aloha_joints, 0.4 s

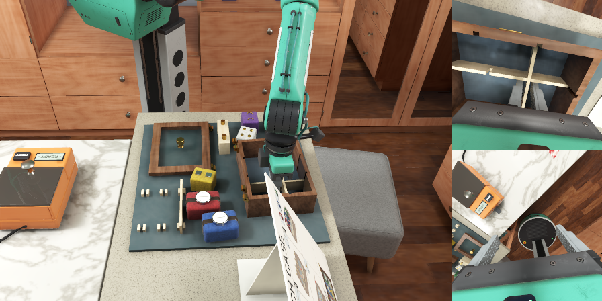R joints 114 8 -91 78 -67 97 -109, 575 60 347, 0 0 -100, 0 -100 0, 110. L joints 3 111 -46 88 118 -52 107, 351 754 38, 0 -1 -100, 78 62 0, 16. Torso joints 662. Base. Camera 1043 1043 796, -64 -40 -66, -54 84 1
[0.059, 1.929, -0.798, 1.536, 2.066, -0.907, 1.871, 0.15, 1.990, 0.135, -1.590, 1.354, -1.172, 1.693, -1.901, 1.00, 0.662, 0.000, 0.000, 0.000]

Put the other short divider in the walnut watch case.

[0.103, 1.990, -0.801, 1.555, 2.105, -0.957, 1.855, 0.15, 1.991, 0.136, -1.590, 1.356, -1.171, 1.693, -1.901, 1.00, 0.662, 0.000, 0.000, 0.000]
